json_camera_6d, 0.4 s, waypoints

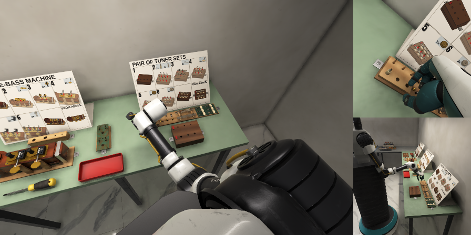R -119 17 842, 0 62 78, -26 -75 60, 8, tips 15 30 124, 16 63 125, 6 44 74, -10 40 66, -22 39 60. Base. Head -38 52. Camera 747, 0 -62 -78
{"arm": {"position": [-0.119, 0.017, 0.842], "rotation": [-0.964, 0.209, -0.162, -0.265, -0.754, 0.601], "gripper": 0.008, "thumb": [0.015, 0.030, 0.124], "index": [0.016, 0.063, 0.125], "middle": [0.006, 0.044, 0.074], "ring": [-0.010, 0.040, 0.066], "little": [-0.022, 0.039, 0.060]}, "base": [0.000, 0.000, 0.000], "head": [-0.666, 0.899]}

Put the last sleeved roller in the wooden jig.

{"arm": {"position": [-0.175, 0.015, 0.870], "rotation": [-0.967, 0.200, -0.159, -0.255, -0.758, 0.600], "gripper": 0.009, "thumb": [0.015, 0.030, 0.124], "index": [0.015, 0.063, 0.125], "middle": [0.006, 0.043, 0.074], "ring": [-0.010, 0.040, 0.066], "little": [-0.022, 0.039, 0.060]}, "base": [0.000, 0.000, 0.000], "head": [-0.666, 0.899]}
